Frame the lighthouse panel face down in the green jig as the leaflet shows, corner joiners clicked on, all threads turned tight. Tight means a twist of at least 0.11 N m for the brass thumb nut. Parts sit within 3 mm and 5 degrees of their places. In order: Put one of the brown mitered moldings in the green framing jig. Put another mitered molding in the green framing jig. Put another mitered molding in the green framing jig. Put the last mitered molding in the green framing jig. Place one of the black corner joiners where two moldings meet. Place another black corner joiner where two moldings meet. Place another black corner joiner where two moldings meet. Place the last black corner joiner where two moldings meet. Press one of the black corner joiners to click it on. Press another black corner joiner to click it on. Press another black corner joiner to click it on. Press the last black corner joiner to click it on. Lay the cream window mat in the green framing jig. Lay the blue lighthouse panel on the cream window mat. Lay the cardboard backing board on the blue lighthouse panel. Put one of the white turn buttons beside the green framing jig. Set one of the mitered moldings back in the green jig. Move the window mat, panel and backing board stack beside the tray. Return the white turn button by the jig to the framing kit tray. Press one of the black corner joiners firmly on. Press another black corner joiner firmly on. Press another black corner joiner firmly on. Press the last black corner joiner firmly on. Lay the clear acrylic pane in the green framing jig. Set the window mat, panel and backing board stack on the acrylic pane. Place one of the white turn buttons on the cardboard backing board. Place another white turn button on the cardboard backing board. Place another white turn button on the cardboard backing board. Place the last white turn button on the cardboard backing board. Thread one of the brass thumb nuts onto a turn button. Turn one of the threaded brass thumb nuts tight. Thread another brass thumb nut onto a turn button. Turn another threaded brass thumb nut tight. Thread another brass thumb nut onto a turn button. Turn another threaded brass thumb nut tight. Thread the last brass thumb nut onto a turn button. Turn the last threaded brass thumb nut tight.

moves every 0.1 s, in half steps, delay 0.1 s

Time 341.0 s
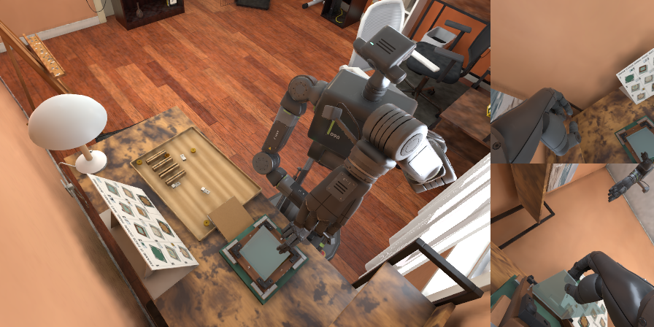C554 R551763343422541453477411460000t516539624i524553625m509551625r490543556l478542551e541750431 L541634312500600500575500566006t517468606i518438608m506457574r490459566l478461559e615636347

Rt501500500i500499500m500499500
Rt500499500i500501500m500501500
Rt499499500i500502500m500502500
Rt499499499m500502499
Rt499498500i500503500m501503500
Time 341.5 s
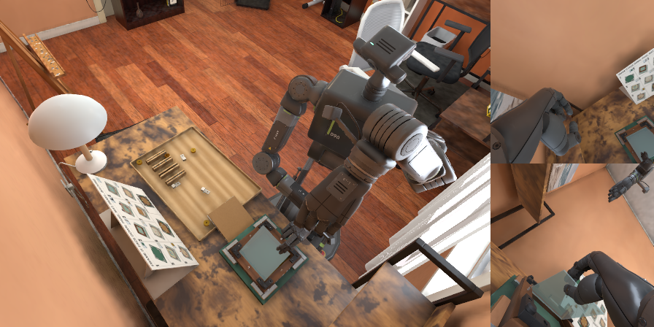C554 R551762343422541453477411460002t516537624i524555625m509553625r490543556l478542551e541749431 L541634312500600500575500566006t517468606i518438608m506457574r490459566l478461559e615636347

Rt499491500i500508500m500511500r500499502l500499503
Rt499489500i500508500r500498506
Rt499490500m499507500r500499505l501498506
Rt499494500m498502500
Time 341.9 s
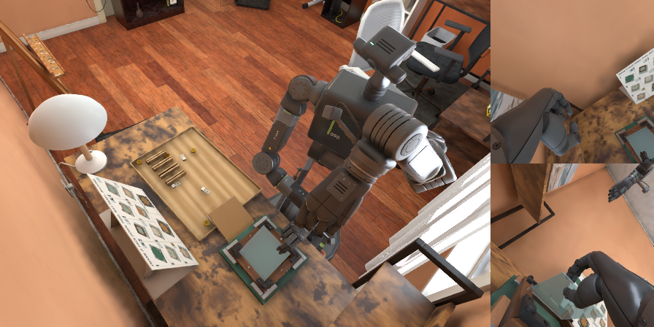C554 R551762343422541453477411460018t515529624i524562625m509562625r490542559l478541553e541749431 L541634312500600500575500566006t517468606i518438608m506457574r490459566l478461559e615636347

R502494504498498493500i499501500m498501500r500500502l500500503
R505486507496492480500r500500502l500500502
R506480511494488471500t500501500r500500502
R507476514493488465500t500502500r500500502
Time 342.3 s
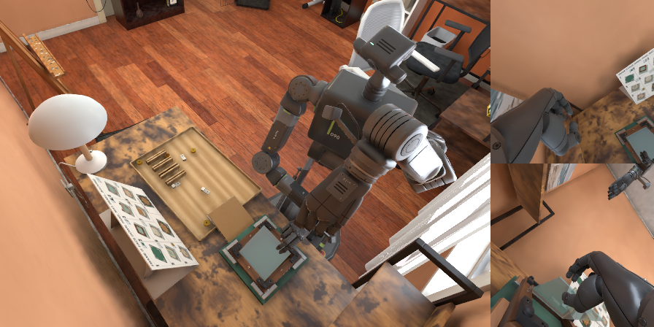C554 R552761343427547450471413461027t515523624i523564625m507565625r490541563l478539558e538750434 L541634312500600500575500566006t517468606i518438608m506457574r490459566l478461559e615636347

R507482514495490466500t500503500l501500501
R509496514498492475500t500504500
R512514513500496484500r500499501
R514530512502498491500e505506510
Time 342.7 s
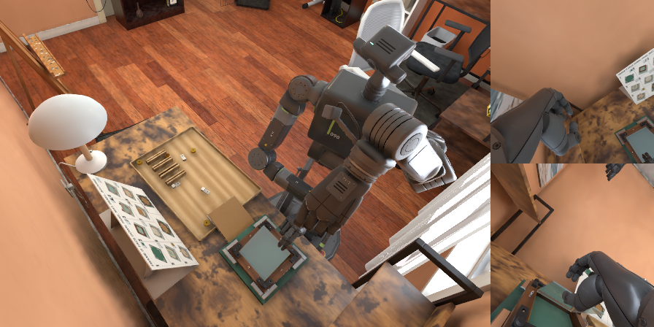C554 R554760346441559445456419461024t515526624i523564625m507565625r490541565l479539559e537751438 L541634312500600500575500566006t517468606i518438608m506457574r490459566l478461559e615636347

R514540512502500494500e509506508
R512546511504500495500e512506508
R512542511504500495500
R514532512t501501500
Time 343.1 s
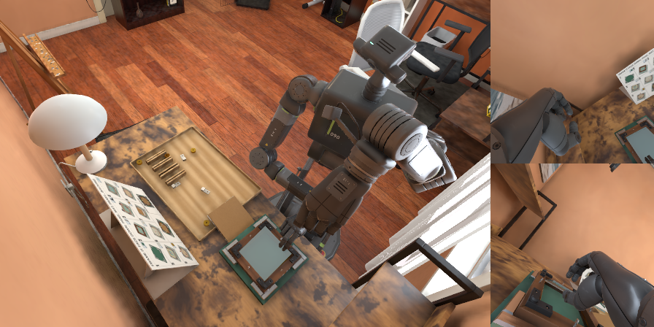C554 R557769348444563446453422459023t515526624i523564625m507565625r490540566l479539559e539752440 L541634312500600500575500566006t517468606i518438608m506457574r490459566l478461559e615636347

R515518516503500497500
R520508520
R518502516t500501500
R511500509t500502500
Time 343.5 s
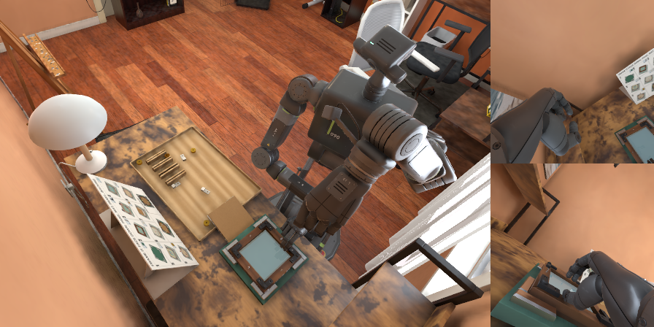C554 R559772350445564447451424458022t515527624i523564625m507565625r490540566l479539559e541753441 L541634312500600500575500566006t517468606i518438608m506457574r490459566l478461559e615636347

hold
hold
R500462503
R495430506503500497500t499497500i500504500m500503500e480490493
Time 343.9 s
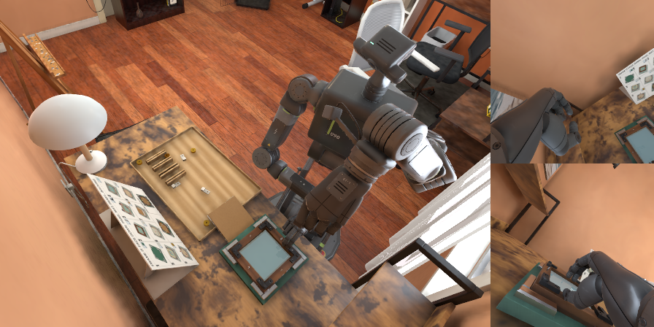C554 R560773351445565447451424457020t516529624i523564625m507565625r490540566l479539559e541754442 L541634312500600500575500566006t517468606i518438608m506457574r490459566l478461559e615636347

R474430515511502488500t499495500i500505500m500505500e465488501
R453458523521502479500t500496500
R441478531526502473500t500498500
R440488532528502471500
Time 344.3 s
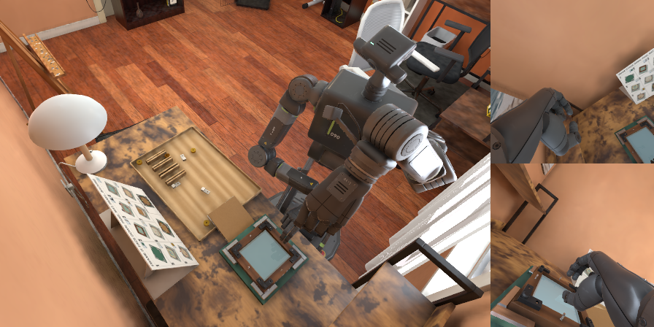C554 R556762354450572452445431452029t515525624i523569625m507569625r490540566l479539559e535752442 L541634312500600500575500566006t517468606i518438608m506457574r490459566l478461559e615636347

R441494531526504473500
R441494531526504473500e459484523
R441494531526502473500e458480521
R440494530528504471500e460480521
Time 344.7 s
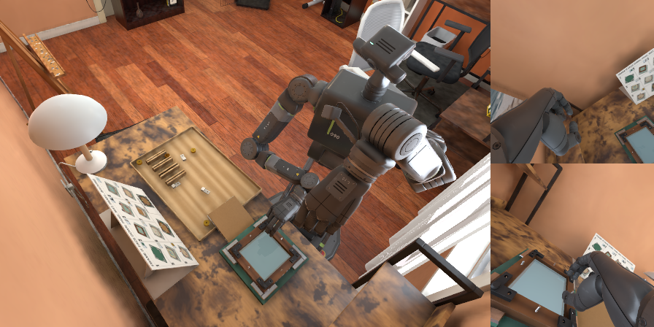C554 R543761361468590471432456442030t515525624i523569625m507570625r490540566l479539559e525748450 L541634312500600500575500566006t517468606i518438608m506457574r490459566l478461559e615636348

R441496531526506470500e467482519
R444496531525508471500
R445496529524512473500
R447496528524516473500
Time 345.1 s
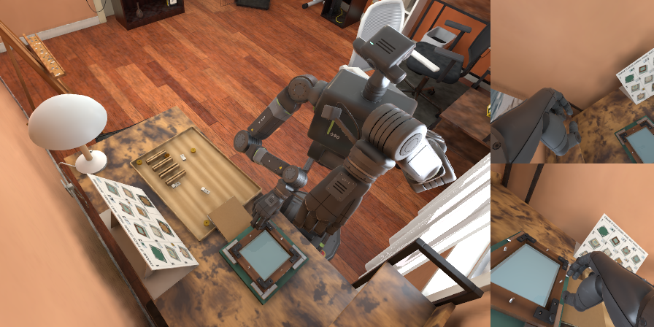C554 R532761368487598489423482439030t515525624i523569625m507570625r490540566l479539559e519745453 L540635312500600500575500566006t517468606i518438608m506457574r490459566l478461559e615636347

R449496525522518474500
R453498523520522475500
R456498523518526476500
R460498521515528476500e491490489
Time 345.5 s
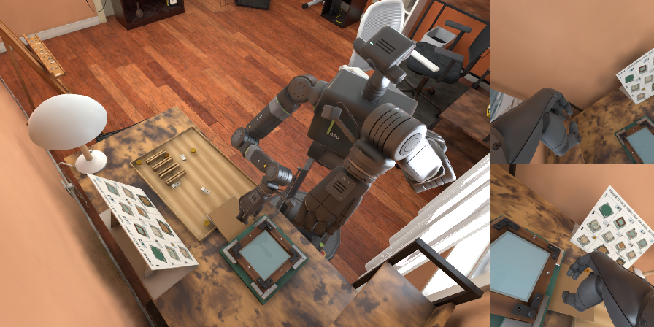C554 R522761374505600504414506450030t515525624i523569625m507570625r490540566l479539559e518744452 L540634312500600500575500566006t517468606i518438608m506457574r490459566l478461559e615636347

R464498519513530479500e473476492
R469498518511532481500e446452498
R469498518511532481500e439444503
R467496519510534479500e449448506
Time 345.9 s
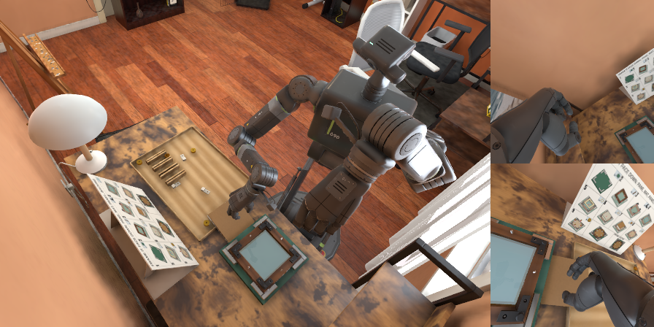C554 R515761378521597510407523470030t515525624i523569625m507570625r490540566l479539559e509736452 L541634312500600500575500566006t517468606i518438608m506457574r490459566l478461559e615636347

R467498519507534480500e462462510
R469498518507534480500e472472510
R470500519506532478500e481480513
R470498519504532480500e484482515
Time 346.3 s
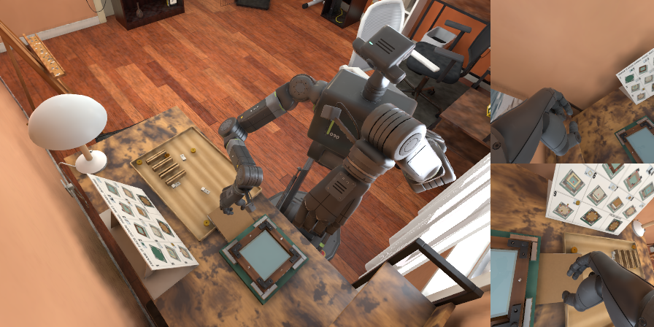C554 R510761381535593509407536491030t515525624i523569625m507570625r490540566l479539559e504731453 L540635312500600500575500566006t517468606i518438608m506457574r490459566l478461559e615636347

R470498519503532479500e484482518
R470498519503534479500e483480522
R469500521500534479500e481476528
R470500522499532480500e481476531
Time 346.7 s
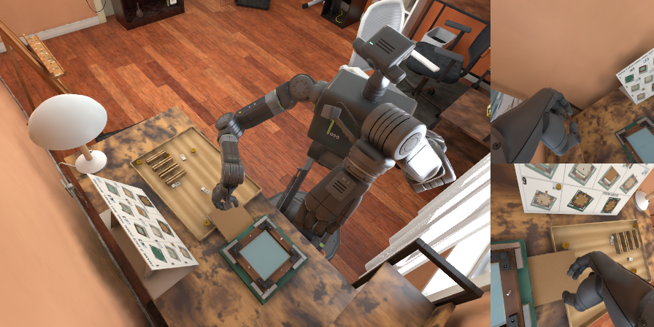C554 R504761384550586501414550513030t515525624i523569625m507570625r490540566l479539559e501727457 L540634312500600500575500566006t517468606i518438608m506457574r490459566l478461559e615636347

R470498522497532479500e481476534
R472498520497532479500e483474535
R470498522496534478500e484474537
R470500522494534479500e487476539
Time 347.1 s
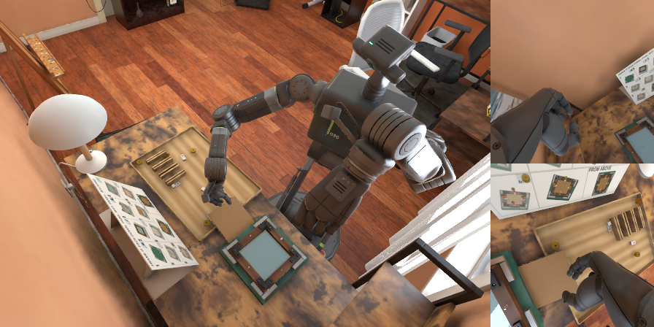C554 R497761389562577485430563532030t515525624i523569625m507570625r490540566l479539559e496721466 L540634312500600500575500566006t517468606i518438608m506457574r490459566l478461559e616636347

R472500523494534479500e491484540
R472502523493532481500
R473510522490532481500
R476520521490530484500
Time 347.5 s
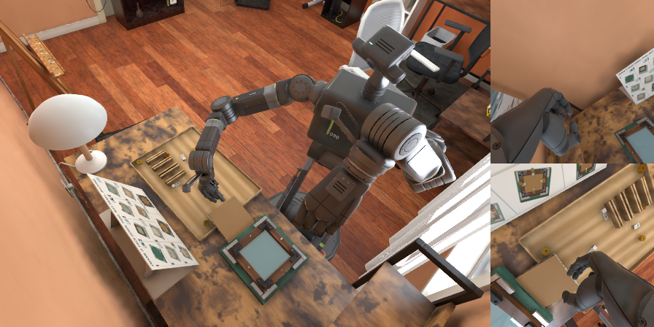C554 R492761392567568469446573543030t515525624i523569625m507570625r490540566l479539559e495719472 L540634312500600500575500566006t517468606i518438608m506457574r490459566l478461559e615636347

R485544514494520489500
R495558506
R502544501
R503516500500500500500
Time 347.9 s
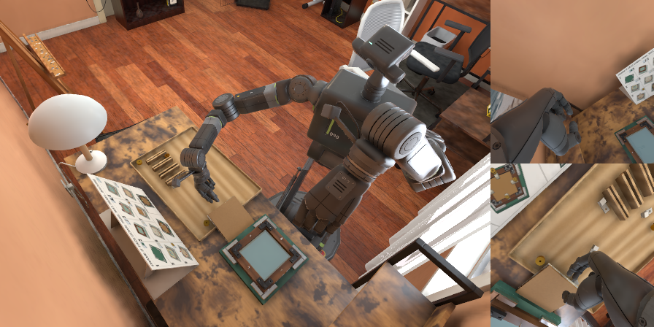C554 R488769394567560456459579546030t515525624i523569625m507570625r490540566l479539559e497721477 L540634312500600500575500566006t517468606i518438608m506457574r490459566l478461559e615636347

hold
hold
hold
hold
hold
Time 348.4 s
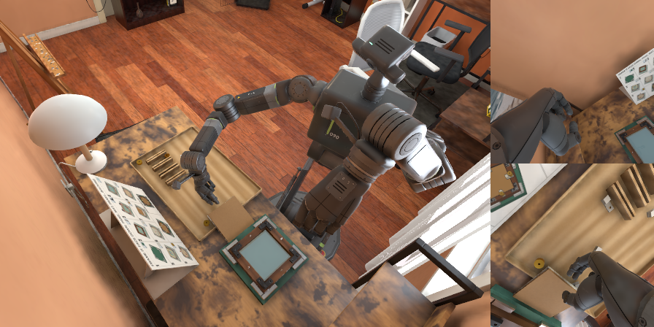C554 R488772394567560456459579546030t515525624i523569625m507570625r490540566l479539559e498722477 L540634312500600500575500566006t517468606i518438608m506457574r490459566l478461559e615636347

R503496500
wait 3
R507516495
R514532491498500499500
R517538486
R519530485497500497500
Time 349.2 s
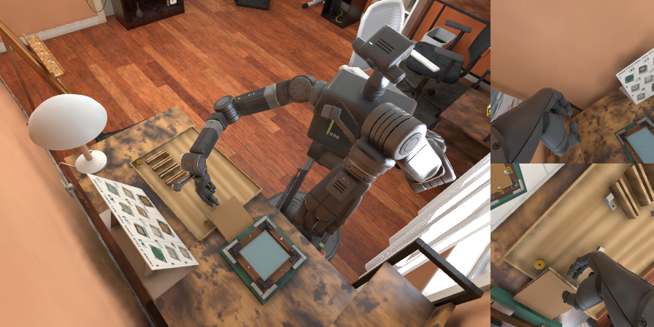C554 R489775393567560456460579546030t515525624i523569625m507570625r490540566l479539559e499723476 L540634312500600500575500566006t517468606i518438608m506457574r490459566l478461559e615636347

R521518479497502497500
R525508477495502496500
R521498479493500496500
R516492485491500495500
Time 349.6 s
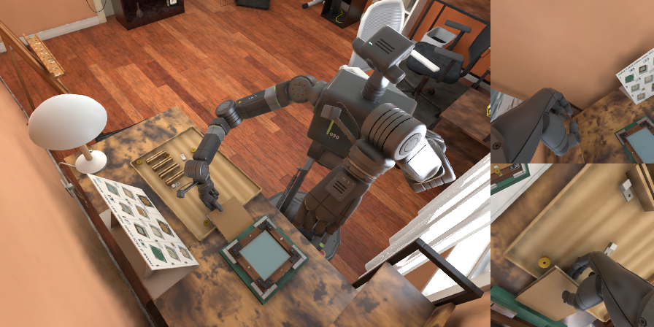C554 R494780388568557454462582544030t515525624i523569625m507570625r490540566l479539559e501727473 L540634312500600500575500566006t517468606i518438608m506457574r490459566l478461559e615636347

R508488494489500491500
R503484500486500488500
R498486506483500486500
R498488506482500484500
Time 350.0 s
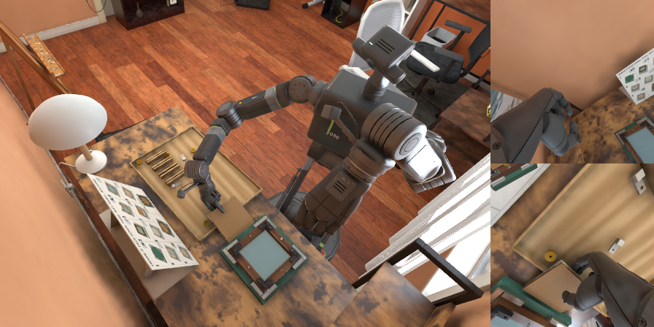C554 R495777387572548450468587536030t515525624i523569625m507570625r490540566l479539559e501728475 L540634312500600500575500566006t517468606i518438608m506457574r490459566l478461559e615636347

R500494506488500489500
hold
R502496501
hold
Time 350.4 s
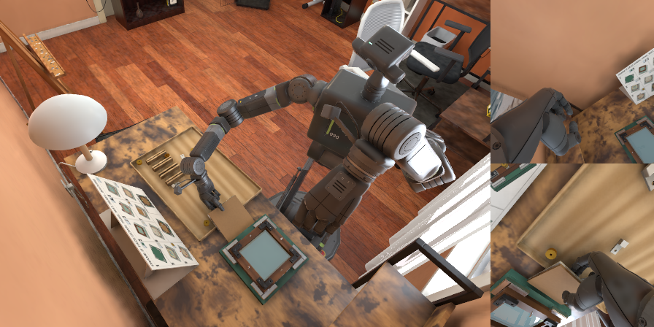C554 R494776388575540447473591530030t515525624i523569625m507570625r490540566l479539559e502728476 L540634312500600500575500566006t517468606i518438608m506457574r490459566l478461559e615636347

hold
Rt500506500i500495500m500495500
hold
Rt500505500i500495500m500495500
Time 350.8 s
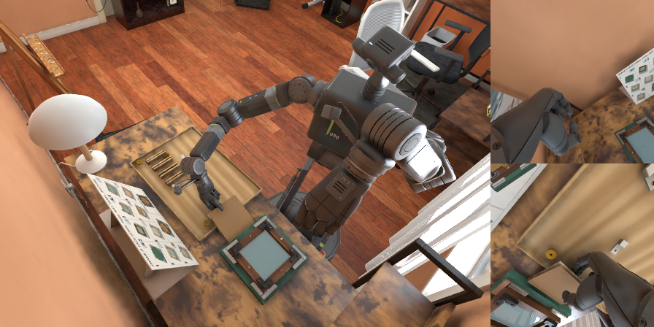C554 R494776388575540447473591530025t515527624i523567625m507568625r490540566l479539559e502728476 L540634312500600500575500566006t517468606i518438608m506457574r490459566l478461559e615636347

Rt500504500i500495500m500494500
Rt500504500i500495500m500494500
Rt500504500i500494500m500494500
Rt500504500i500494500m500500499
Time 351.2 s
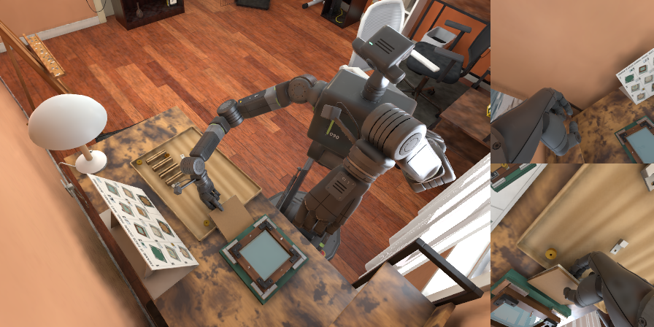C554 R494776388575540447473591530013t515533624i524561626m507561626r490540566l479539559e502728476 L540634312500600500575500566006t517468606i518438608m506457574r490459566l478461559e615636347

Rt500504500i500494500
Rt500505500i500499500
Rt500504499i499496499m499497500
Rt501514495i498491497m499492498r500500498l500500498
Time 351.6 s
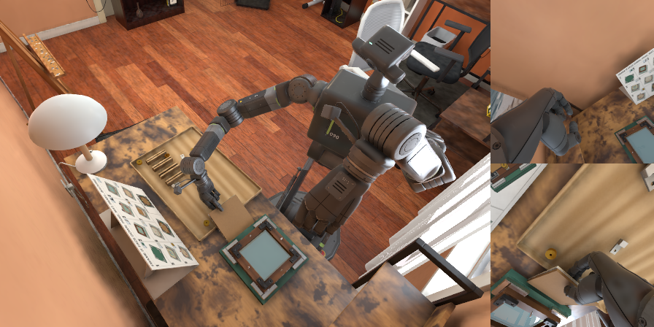C554 R494776388575540447473591530009t515536625i524559626m507562625r490540566l479539559e502728476 L540634312500600500575500566006t517468606i518438608m506457574r490459566l478461559e615636347

Rt503524489i497484493m499487495r500500497
Rt504531484i496481491m499485493r500500497l501500497
Rm499486493r500500497
Rt504531485i497481492m499486493r500500497l501501498
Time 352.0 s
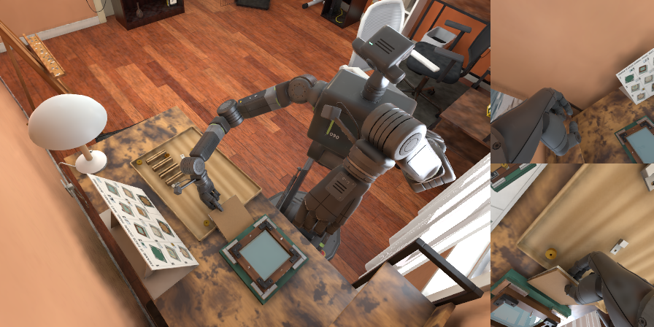C554 R494776388575540447473591530005t515538624i523557626m506558625r490540563l479539557e502728476 L540634312500600500575500566006t517468606i518438608m506457574r490459566l478461559e615636347

Rr500500497l500500498
Rr500501497l500500498
Rm501486493r500501497l500500498
Rl500501498
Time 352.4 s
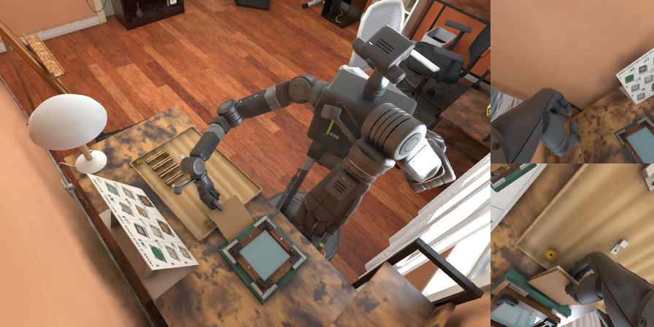C554 R494776388575540447473591530004t514538624i523557626m504558624r490540559l479540554e502728476 L540634312500600500575500566006t517468606i518438608m506457574r490459566l478461559e615636347

Rr500501498l500501498
hold
Rr500501499l500501499
Rr500501499l500501499
Rr500501499
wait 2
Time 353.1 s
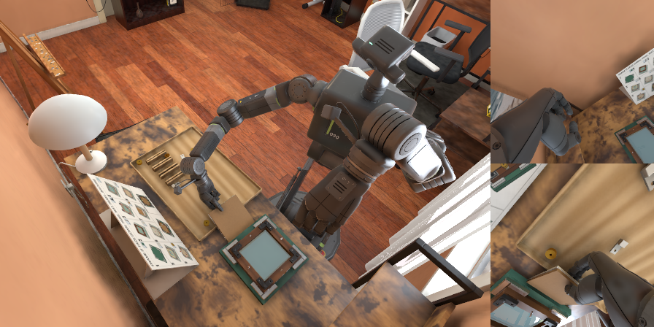C554 R494776388575540447473591530004t515538624i524557626m507558624r490543556l478542551e502728476 L540634312500600500575500566006t517468606i518438608m506457574r490459566l478461559e615636347

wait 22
Rt505531485
hold
hold
hold
R502486501
R502476501
R500468503
R500466503
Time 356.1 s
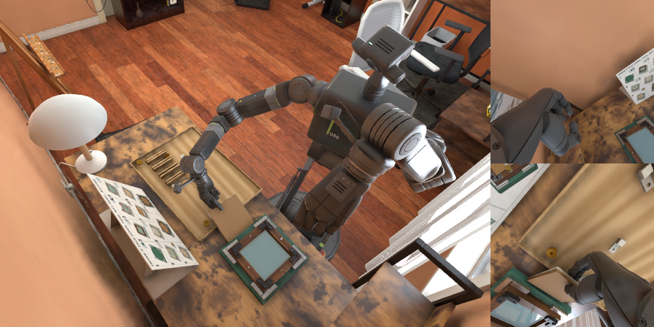C554 R494773388575540447473591530004t515538624i524557626m507558624r490543556l478542551e501727477 L540634312500600500575500566006t517468606i518438608m506457574r490459566l478461559e615636347

R500458503
R502450501
R502442501
R502440501
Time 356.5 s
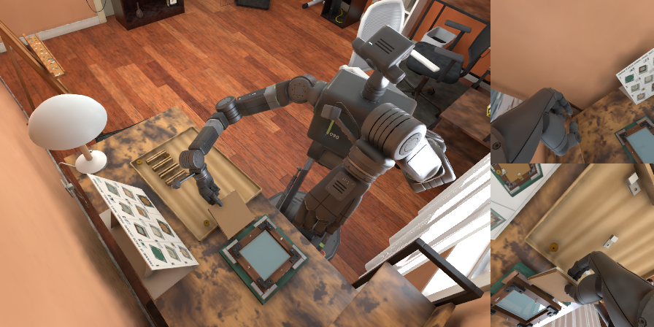C554 R494765388574540447473591531004t515538624i524557626m507558624r490543556l478542551e500725478 L540634312500600500575500566006t517468606i518438608m506457574r490459566l478461559e615636347

R503438500
R503440500
R502460501
R503482500
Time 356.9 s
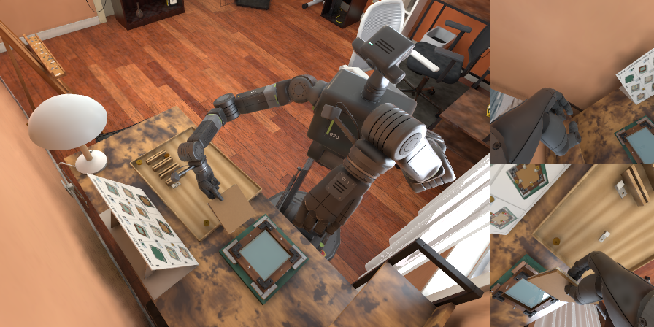C554 R494754388574540447473591531004t515538624i524557626m507558624r490543556l478542551e498721478 L540634312500600500575500566006t517468606i518438608m506457574r490459566l478461559e615636347

R504496501
hold
hold
hold
R520494480502500501500
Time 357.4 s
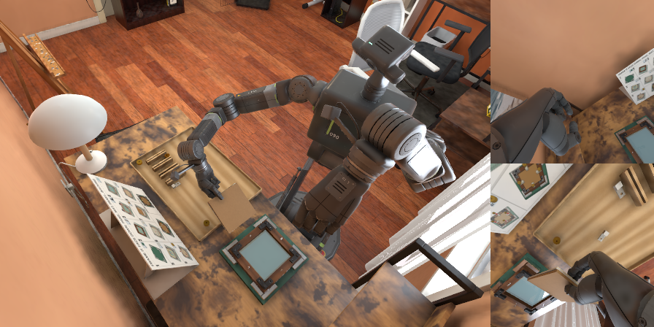C554 R494753388575540447473591530004t515538624i524557626m507558624r490543556l478542551e497721478 L540634312500600500575500566006t517468606i518438608m506457574r490459566l478461559e615636347

R539490462
R549488450503500503500
R549488450503502503500
R548488451503502505500
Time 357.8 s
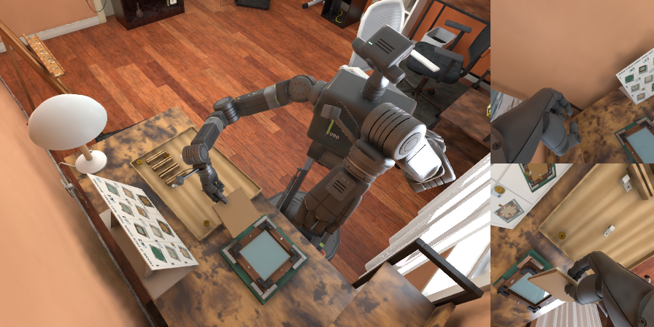C554 R500752382574541447472591532004t515538624i524557626m507558624r490543556l478542551e498723473 L540634312500600500575500566006t517468606i518438608m506457574r490459566l478461559e616636347

R549488453
R549488453503500503500
R548490451503500503500
R546494453503500505500
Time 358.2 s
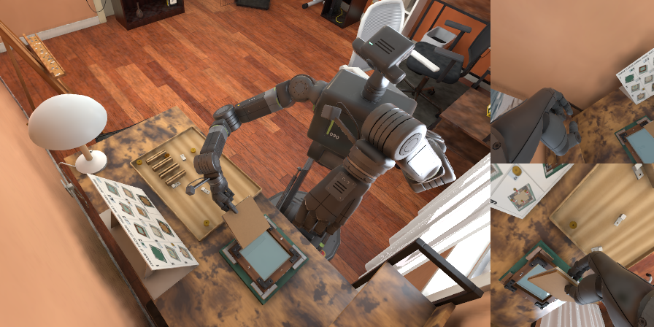C554 R509751372573545448470589534004t515538624i524557626m507558624r490543556l478542551e499725463 L540634312500600500575500566006t517468606i518438608m506457574r490459566l478461559e615636347

R546498453
R544502456502502504500
R542506457505502504500
R541508459503502505500
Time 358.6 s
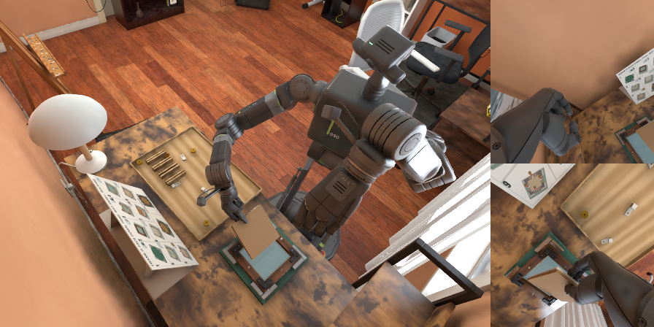C554 R517751363571548448467587536004t515538624i524557626m507558624r490543556l478542551e501727453 L540634312500600500575500566006t517468606i518438608m506457574r490459566l478461559e615636347

R541510459503500505500
R541510459502500504500
R539508462502500504500
R527504478
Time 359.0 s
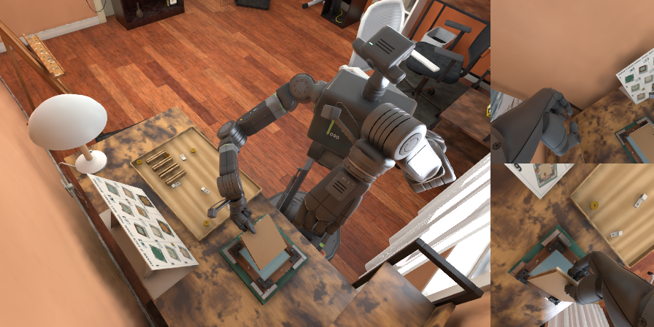C554 R526754353569552450464585538004t515538624i524557626m507558624r490543556l478542551e505728442 L540634312500600500575500566006t517468606i518438608m506457574r490459566l478461559e615636347

R512500492
hold
hold
hold
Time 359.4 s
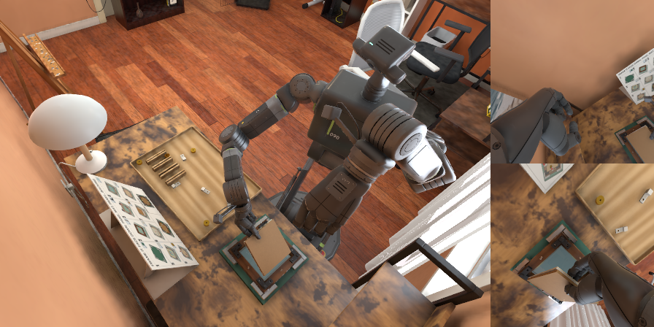C554 R528754351568553450463584539004t515538624i524557626m507558624r490543556l478542551e506729441 L540634312500600500575500566006t517468606i518438608m506457574r490459566l478461559e615636347

R500508500
R500520500
R503526500
R504520501
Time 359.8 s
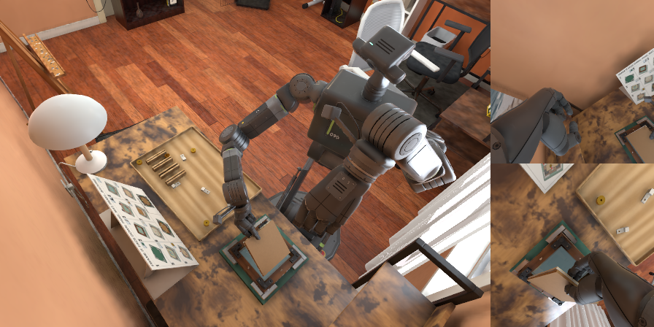C554 R528757351568553450463585539004t515538624i524557626m507558624r490543556l478542551e506730442 L540634312500600500575500566006t517468606i518438608m506457574r490459566l478461559e615636347

R506512502
R507506504500500500500
R504506501503500497500
R500508497504500493500
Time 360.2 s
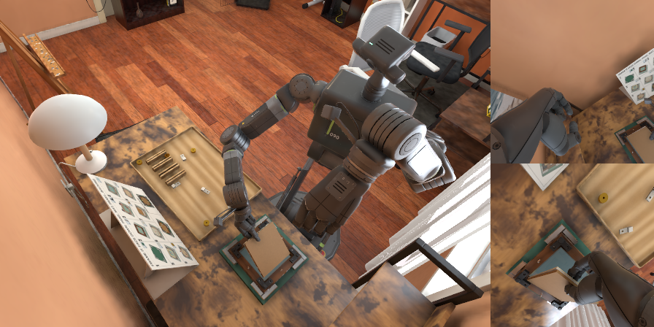C554 R529760351568553450463585539004t515538624i524557626m507558624r490543556l478542551e507731442 L540634312500600500575500566006t517468606i518438608m506457574r490459566l478461559e615636347

R497510495505500491500
R497512495505500491500
R501510493501500493500
R505508491
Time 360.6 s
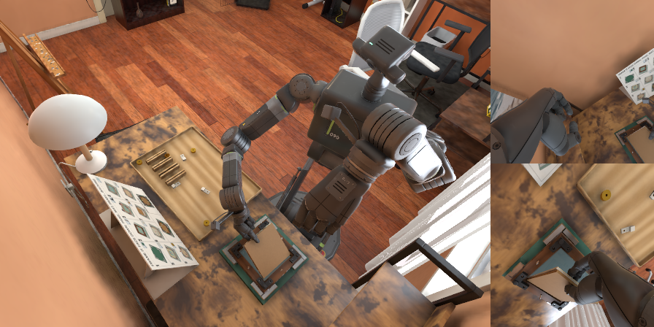C554 R528763350572550452469585542004t515538624i524557626m507558624r490543556l478542551e508731440 L540634312500600500575500566006t517468606i518438608m506457574r490459566l478461559e615636347

R505504494498500499500
hold
hold
hold
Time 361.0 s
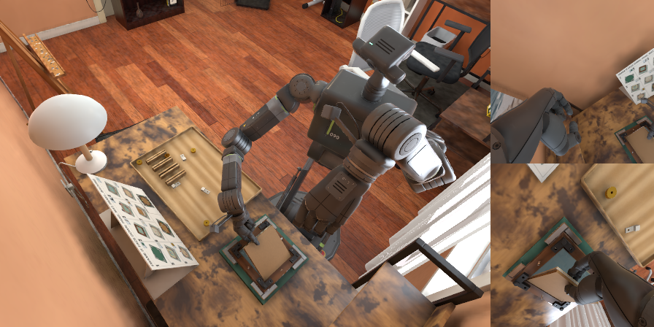C554 R528764349572549451470586541005t515538624i524557626m507558624r490543556l478542551e509731439 L540634312500600500575500566006t517468606i518438608m506457574r490459566l478461559e615636347

R503496500t502517494i498490497m499493497
Rt499500500i500499500m500499500
Rt500499500i500501500m500501500
R503496500t500499500i500502500m500502500
Rt500499499i500502499m500502499
Rt500498499i500503499m500503499
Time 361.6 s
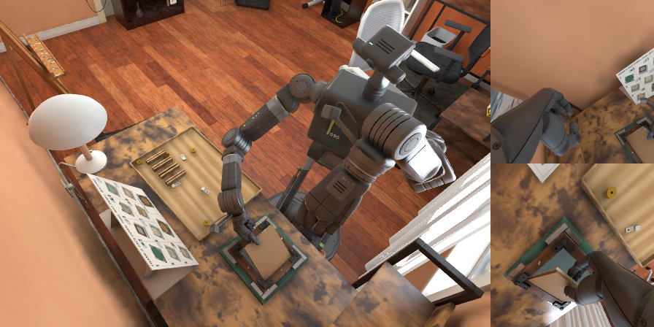C554 R528764349572549451470586541010t515535625i524559626m507560625r490543556l478542551e509731439 L540634312500600500575500566006t517468606i518438608m506457574r490459566l478461559e615636347

Rt500492500i500509499m500509500r500500503l500499503
Rt500491501i499511500m500509501r500499504
Rt500493500i500506500r500498507l501498506
Ri500501500m500503501
